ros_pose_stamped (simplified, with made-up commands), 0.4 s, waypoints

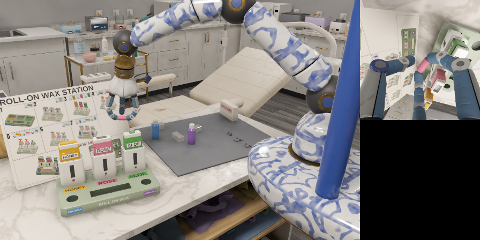R 556 355 210, 24 -1 -97, -86 46 -22, 27, tips 0 -18 145, 21 9 146, -21 9 146. Base. Camera -358 797 622, 74 -55 -39, -59 -80 1
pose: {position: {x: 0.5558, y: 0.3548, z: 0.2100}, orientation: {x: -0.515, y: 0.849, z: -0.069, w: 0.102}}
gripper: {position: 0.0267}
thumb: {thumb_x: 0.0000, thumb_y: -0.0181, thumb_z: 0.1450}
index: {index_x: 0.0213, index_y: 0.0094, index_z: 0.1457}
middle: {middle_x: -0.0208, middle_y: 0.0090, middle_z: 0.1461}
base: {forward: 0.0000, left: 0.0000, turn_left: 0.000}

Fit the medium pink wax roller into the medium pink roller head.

pose: {position: {x: 0.5237, y: 0.4367, z: 0.2229}, orientation: {x: -0.601, y: 0.790, z: -0.056, w: 0.111}}
gripper: {position: 0.0117}
thumb: {thumb_x: 0.0000, thumb_y: -0.0177, thumb_z: 0.1451}
index: {index_x: 0.0153, index_y: 0.0084, index_z: 0.1440}
middle: {middle_x: -0.0143, middle_y: 0.0080, middle_z: 0.1440}
